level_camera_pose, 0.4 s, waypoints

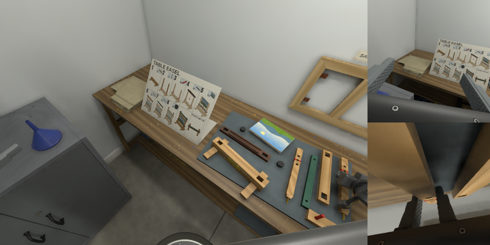R 693 661 279, 42 64 64, -83 0 55, 23. L -464 319 220, 29 7 95, 95 13 -30, 110. Base. Camera 695, 0 75 66, 100 0 0
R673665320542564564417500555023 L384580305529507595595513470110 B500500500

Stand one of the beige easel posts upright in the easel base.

R653645315517582554418481554001
